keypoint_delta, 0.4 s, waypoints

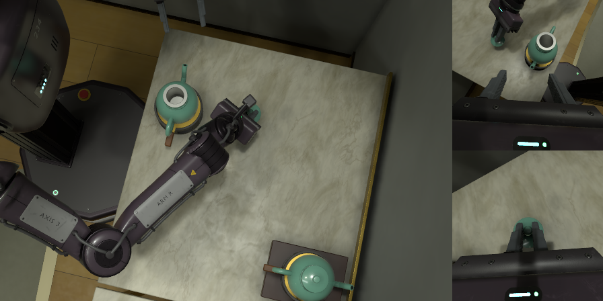R 68 1335 369, 41 78 48, 76 0 -65, 14. L -88 1145 522, 11 81 -58, -98 0 -18, 72. Base. Camera 1393, 0 98 20, 100 -1 0

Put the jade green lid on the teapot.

R410372507503500497496500504 L500500500 B500500500
